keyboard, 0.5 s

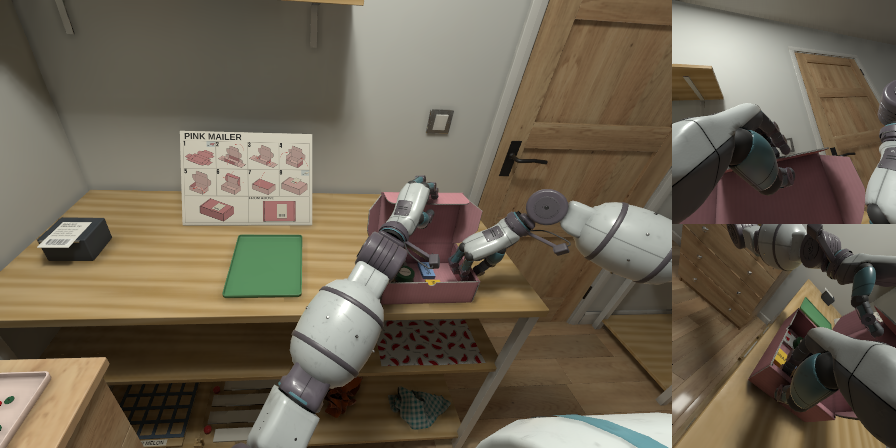R 386 592 661, -3 98 17, -99 -1 -11, 3, tips 22 45 153, 31 68 155, 6 69 154. L 261 422 727, 58 42 70, 0 86 -52, 26, tips 22 -36 153, 30 -81 154, 6 -83 153. Base. Camera 649, 3 56 83, 100 -6 0

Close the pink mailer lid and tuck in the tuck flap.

R> x3 L> a1 r53 s49 k5 z10 thumb 0 10 1 index 0 -7 1 middle 0 -3 1
